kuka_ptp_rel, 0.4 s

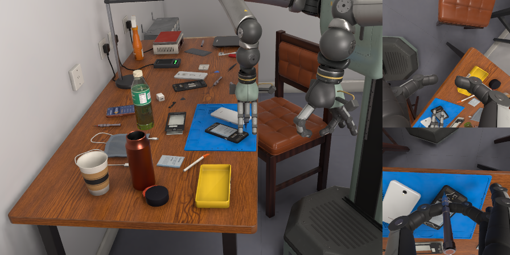R joints 106 28 -113 119 -71 2 114, 445 -115 67, 4 -2 -100, 42 91 0, 5, tips 0 -13 129, 23 81 144, 0 10 131, -23 81 144. L joints 137 55 -123 125 -77 14 -25, 473 288 217, 18 1 -98, 98 -2 18, 26, tips 0 23 129, 23 -102 129, 0 -21 131, -23 -102 129. Torso joints 630. Base. Camera 1066 996 770, -30 -81 -49, -92 39 -8

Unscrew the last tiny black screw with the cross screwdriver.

R: PTP_REL {A1 -0.24, A2 -1.25, A3 0.24, A4 -2.30, A5 -1.84, A6 2.46, A7 48.03}
R: GRIP(0.0)
L: GRIP(26.5)
